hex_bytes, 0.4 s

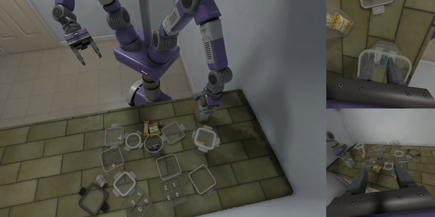R -320 467 498, 54 35 -77, -82 0 -58, 65. L 212 692 363, -2 99 -12, -18 11 98, 31. Camera 802, -1 88 47, 100 2 0

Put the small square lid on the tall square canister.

7FC7FC7FF8008008004E196C5D84438B19A8717447
